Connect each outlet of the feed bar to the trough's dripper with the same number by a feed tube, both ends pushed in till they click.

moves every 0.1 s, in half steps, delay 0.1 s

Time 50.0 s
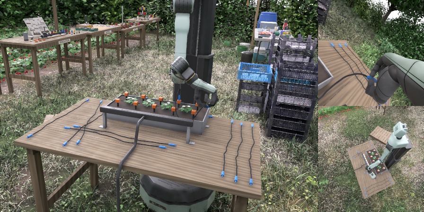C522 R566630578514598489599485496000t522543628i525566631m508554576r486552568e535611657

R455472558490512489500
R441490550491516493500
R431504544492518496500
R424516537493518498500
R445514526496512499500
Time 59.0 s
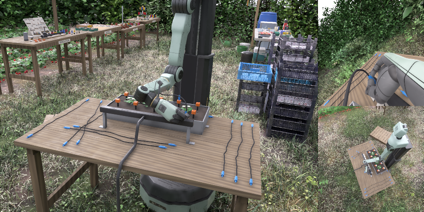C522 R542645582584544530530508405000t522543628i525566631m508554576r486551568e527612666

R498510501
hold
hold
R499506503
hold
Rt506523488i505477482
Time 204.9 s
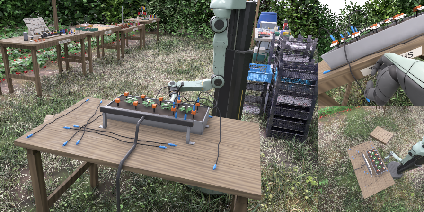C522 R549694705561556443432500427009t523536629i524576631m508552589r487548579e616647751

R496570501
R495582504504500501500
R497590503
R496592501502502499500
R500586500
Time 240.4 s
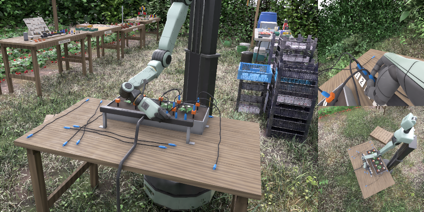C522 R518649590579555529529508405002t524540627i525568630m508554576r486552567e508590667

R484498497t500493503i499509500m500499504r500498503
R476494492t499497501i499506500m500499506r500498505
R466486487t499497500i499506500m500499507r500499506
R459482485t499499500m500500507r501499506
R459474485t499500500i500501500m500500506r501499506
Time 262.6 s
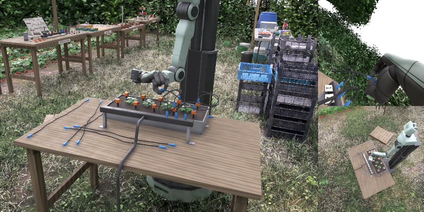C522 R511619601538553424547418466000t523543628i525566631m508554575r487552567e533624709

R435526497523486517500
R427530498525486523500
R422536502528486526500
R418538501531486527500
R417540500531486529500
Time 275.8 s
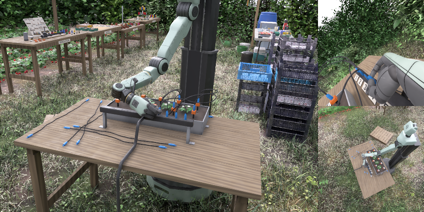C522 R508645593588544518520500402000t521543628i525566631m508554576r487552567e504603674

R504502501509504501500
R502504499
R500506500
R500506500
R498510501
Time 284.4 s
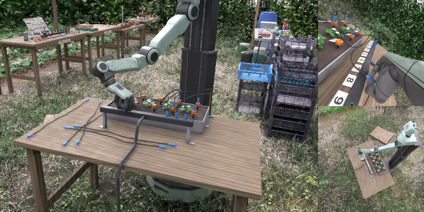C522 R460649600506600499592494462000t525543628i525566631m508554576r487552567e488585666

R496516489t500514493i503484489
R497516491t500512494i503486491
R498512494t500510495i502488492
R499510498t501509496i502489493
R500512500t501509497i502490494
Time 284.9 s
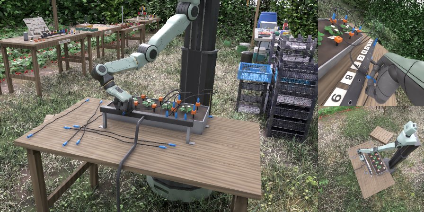C522 R459652598506600499592494462000t523542628i525566631m508554575r487552567e487581664

R501512502t501508497
R499514504t501508497i502491494
R499514504i502491495
R499514504t501507498
R500512506i501491495
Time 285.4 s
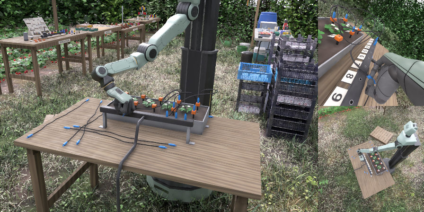C522 R460654598506600499593494462000t523542628i525566630m508554575r487552567e486580663

hold
hold
hold
R501508504t502514494i503486492m500500502r500499501
R501512504t503521489i504480487
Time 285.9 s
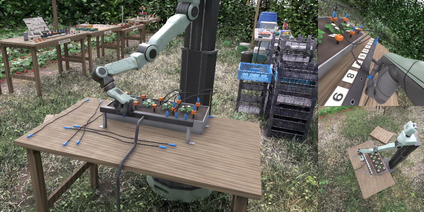C522 R460655598506600499592494462000t523541629i525566630m508554575r487552567e486580663

R501516502t503524486i505478484m500500501
R499518503
R501518502m500500499r500500499
R503518501
hold
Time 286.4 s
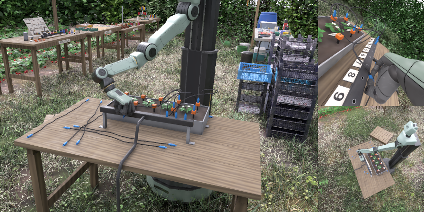C522 R460656598506600499592494462000t524542628i525566630m508554576r487551568e485579663

R500510500
R498498494
R496484489
R498468488
R497452491500502500500
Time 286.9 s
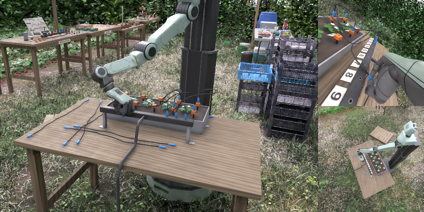C522 R459654596506600499592494462000t523542628i525566630m508554576r487551567e485578662

R499452496503510497500
R504460501508518493500
R510464499516526486500
R513464495521530482500
R526468495524532477500
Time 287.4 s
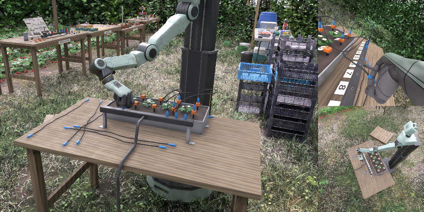C522 R460643596511599505586492450000t523542628i525566630m508554576r487551567e486580663

R540474494523534475500
R550480491524534472500
R554484490524532471500
R555490489523532469500
R556496491522530467500
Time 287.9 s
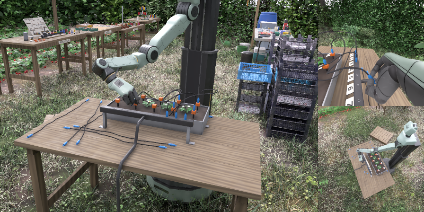C522 R472635594538590519564489424000t523542628i525566630m508554576r487551567e488582663

R555498493522528465500
R556502495523526464500
R554510496523526464500
R547516496522526467500
R536524500521524469500
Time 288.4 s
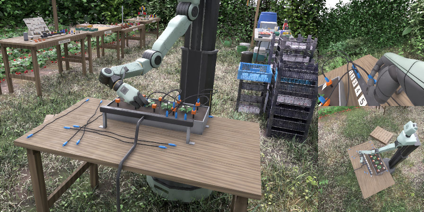C522 R491635592573565522535493406000t523542628i525566630m508554576r487551567e494591667

R523530500518520472500
R513532502515516478500
R506530500514512485500
R504518499507506491500
hold
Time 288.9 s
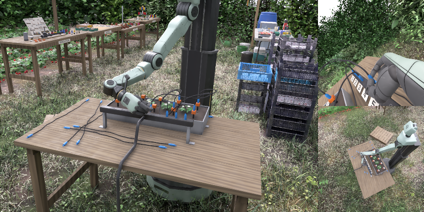C522 R496642592588544518519502402000t523542628i525566630m508554576r487551567e495594669

hold
hold
hold
hold
R498500501t505523487i505478485
hold
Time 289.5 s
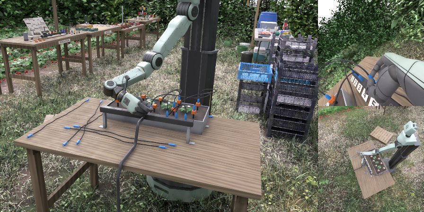C522 R496642592588544518519502402000t523542628i525566630m508554576r487551567e495594669

hold
hold
R520500502
R542500504498498501500
R551510507
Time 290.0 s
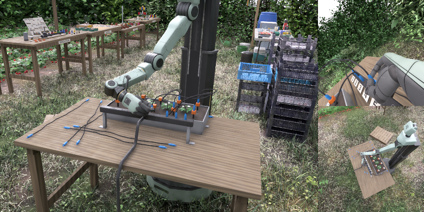C522 R499642592588544518519502402000t524542628i525566630m508554576r487551567e497595670

R544516506499498498500
R527516503
R506510500
hold
R498502501
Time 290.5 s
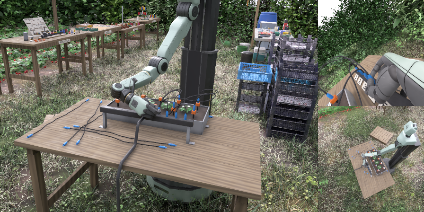C522 R507645593588544519521501402000t524542628i525566630m508554576r487551567e503602673

hold
R502500499
hold
hold
hold
hold
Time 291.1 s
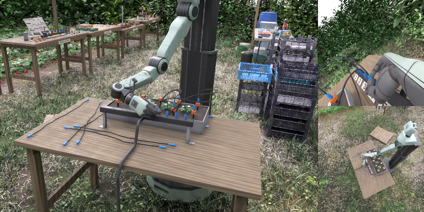C522 R507645593588544519521501402000t524542628i525566630m508554576r487551567e503602673

hold
R501500497
R499504498
R500508500
R500510500
R501510502
R501508502
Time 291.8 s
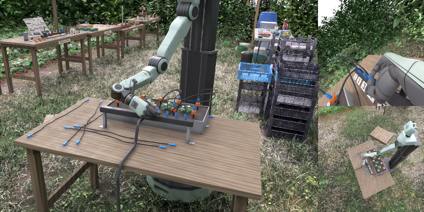C522 R507646593588544519521501402000t524542628i525566630m508554576r487551567e503601672

hold
R501506502500500500500
hold
hold
R499510504t503524487i506477484
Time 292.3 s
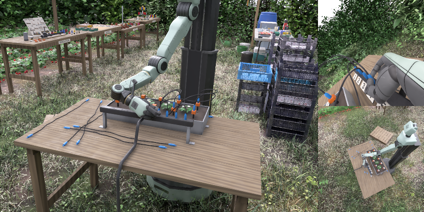C522 R507647593588544519521501402000t525543628i525566630m508554576r487551567e503601672

R498514505
R498516505
R498518505
R498520505t501524486i505477484
R498524507
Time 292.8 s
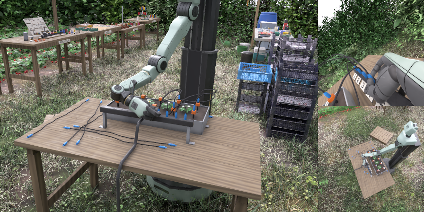C522 R507648593588544519521500402000t525543628i525566630m508554576r487551567e502600671

R498526507
R501528508
R501526508
hold
hold
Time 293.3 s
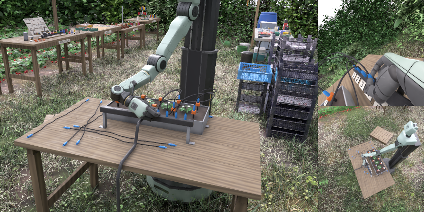C522 R506649593587545519522500402000t526543628i525566630m508554576r487552566e501598670

R502516506
R502508506
R501498504
R503492503
R504492501
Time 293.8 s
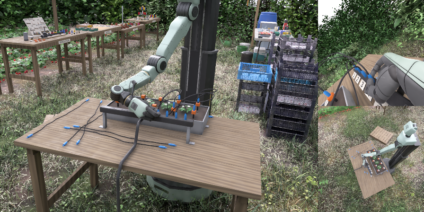C522 R506648593587544520522501402000t524543629i525566631m508554576r486552567e501599671

R503494501
hold
Rt503525484
hold
R503502501
R503508501
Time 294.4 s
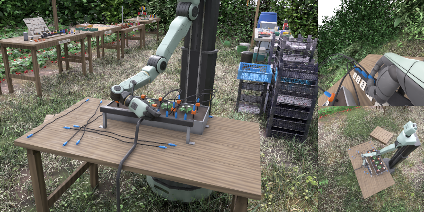C522 R506648593588544520522501402000t523543629i525566631m508554576r486552567e502600671

R504514501
R507518502
R503518501
R498518501
hold
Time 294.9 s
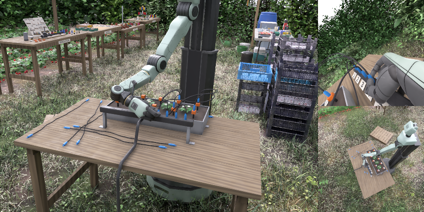C522 R506649593587545520522500402000t524543628i525566631m508554576r487552566e501599670

R501514502
R503510501
R503504503t501519489i504482488r500500501
R503500503t500507497i501493497
R503500501t501500500i501500500r500499500
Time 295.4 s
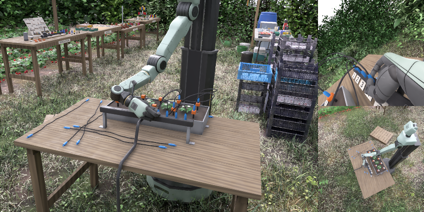C522 R506649593587545520521501402000t524543628i525566631m508554576r487552567e501599671

Rt501499500r500499500
Ri500501500
R501500502t500500499
R496500501t500498499i499503499
R487498498t500494499i499509499m500499504r500498503
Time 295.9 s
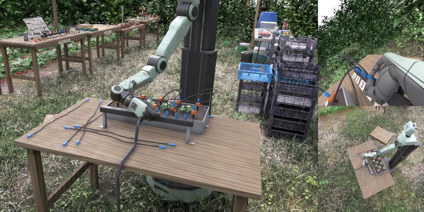C522 R506648593588544519521501402002t524540629i525568631m508554576r487552567e501599671

R475494496t499499500i499504500m500499506r500497505
R466488493t499498500i500504500m500500507r500499507
R459484491t498498500i499503500m500500507r500499507
R473488495t499498500m500500506r500499506
Rt499500500m499500505r500499504
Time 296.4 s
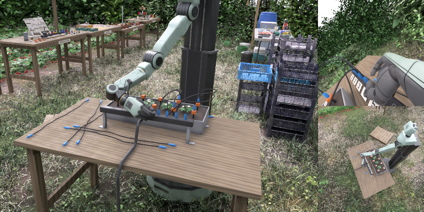C522 R499646591588543519521501402009t523536628i524575630m508553584r487549575e494591666

Rr500500503
hold
Rm500500501r500500501
hold
R499496498499500503500
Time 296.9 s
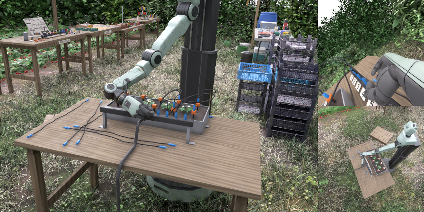C522 R498645591588544519521501402010t522535628i523577631m508553589r487549580e493590666

R500484500498502507500
R503476501498502511500
R503476501496502512500
R499470496496500514500
R488462491495502521500
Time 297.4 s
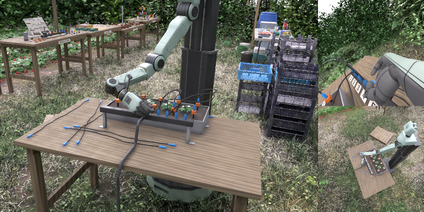C522 R498641591584551517519500402010t522536628i523577631m508553589r487548580e499598671

R483458487493502524500
R480466486495502521500
R485478488496502514500
R494490494
hold
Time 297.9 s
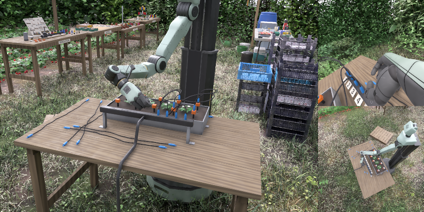C522 R493633588573567512517499401010t522536628i523577631m508553589r487548580e501600672

hold
hold
B500500498
B500500493
B500500486
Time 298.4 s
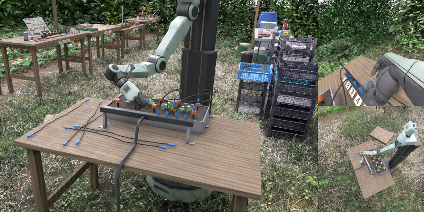C522 R492633588574567512517499401010t522536628i523577631m508553589r487548580e501600672

B500500478
R498500501 B500500471
B500500464
R498500501 B500500458
R499500503 B500500453
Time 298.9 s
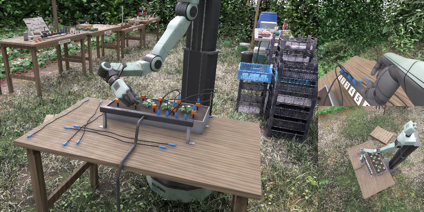C522 R476633596574567504506499400010t522536628i523577631m508553589r487548580e495600678

B500500448
B500500443
R498500501 B500500440
B500500438
B500500436
